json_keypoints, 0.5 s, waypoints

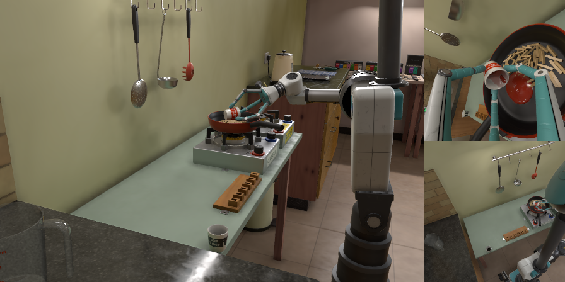R 518 -435 983, 73 56 -39, -31 -24 -92, 46, tips 0 -29 199, 26 15 199, -25 15 199. Camera 142 1017 1357, 29 -90 -31, -95 -31 1
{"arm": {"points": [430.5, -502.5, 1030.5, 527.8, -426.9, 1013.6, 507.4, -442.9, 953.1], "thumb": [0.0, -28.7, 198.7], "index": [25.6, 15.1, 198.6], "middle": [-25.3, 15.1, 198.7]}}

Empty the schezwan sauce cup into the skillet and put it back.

{"arm": {"points": [462.5, -478.0, 1062.1, 540.4, -416.9, 989.6, 510.1, -440.4, 955.4], "thumb": [0.0, -19.1, 196.4], "index": [12.3, 7.7, 194.7], "middle": [-12.1, 7.6, 194.8]}}
